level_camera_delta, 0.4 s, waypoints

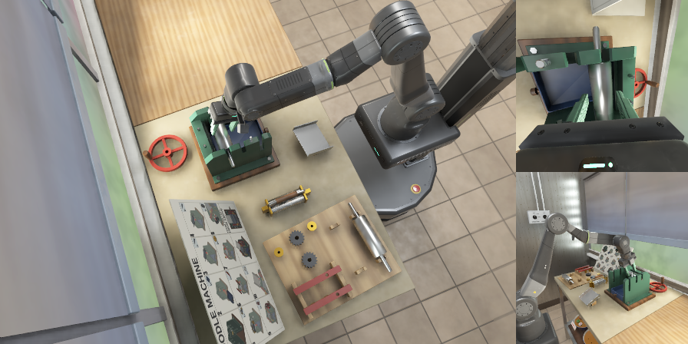R -137 976 462, -33 94 -12, -87 -35 -34, 51. Base. Camera 1144, -3 95 31, 100 3 0

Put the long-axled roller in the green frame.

R587394473500498498507 B500500500
